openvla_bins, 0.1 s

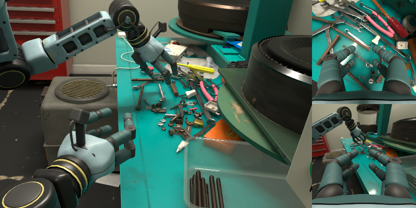R -72 38 525, 33 -43 84, 94 20 -26, 23, tips 19 -20 131, 19 20 131, -19 20 131, -19 -20 131. L 25 -88 866, 48 61 64, 64 26 -73, 37, tips 19 26 131, 19 -27 131, -19 -30 131, -19 29 131. Camera 398, 6 -88 -47

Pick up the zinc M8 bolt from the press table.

128 128 128 128 128 128 54 128 128 128 128 128 128 128 128 128 128 128 128 128 129 127 127 118 123 63 128 127 128 128 128 128 128 128 128 128 128 128
